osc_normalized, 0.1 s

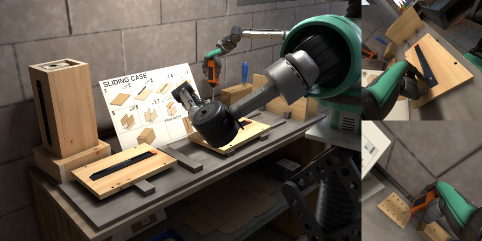R 681 -210 1024, 5 -1 -100, 100 8 5, 37, tips 15 19 124, 21 71 125, 4 72 126, -13 71 121, -28 67 109. L 460 90 893, 0 -5 -100, 6 100 -5, 9, tips 15 -29 124, 15 -64 125, 6 -44 74, -10 -40 66, -21 -39 60. Base. Camera -309 1041 1454, 64 -67 -38, -73 -68 -3

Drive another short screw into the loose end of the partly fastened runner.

[-0.001, 0.003, -0.003, 0.000, 0.000, 0.000, 0.54, 0.000, 0.000, 0.000, 0.000, 0.000, 0.000, 0.000, 0.000, 0.000, 0.000, 0.000, 0.000, 0.000, 0.000, 0.000, 0.000, 0.000, 0.000, 0.000, 0.000, 0.000, 0.79, 0.000, 0.000, 0.000, 0.000, 0.000, 0.000, 0.000, 0.000, 0.000, 0.000, 0.000, 0.000, 0.000, 0.000, 0.000, 0.000, 0.000, 0.000]
